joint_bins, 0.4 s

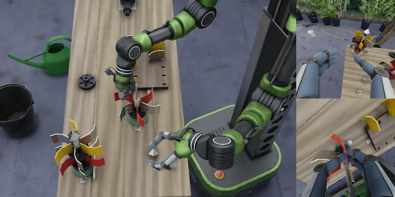R joints -13 12 87 16 -70 154, 556 -88 158, -12 -5 -99, -78 -62 13, 0, tips 0 -5 144, 12 8 146, -12 8 146. L joints 28 13 104 69 -104 47, 622 303 373, 78 -28 -56, -34 -94 0, 40, tips 0 29 145, 12 -28 147, -12 -28 147. Torso joints 790. Base. Camera 873 844 1543, -23 -52 -82, -91 41 -1

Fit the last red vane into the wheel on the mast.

128 128 124 127 132 127 0 128 128 128 128 128 128 128 128 128 128 128 128 128 128 128 80 128 128 128 128 128 128 128 128 128 128 128 128 128
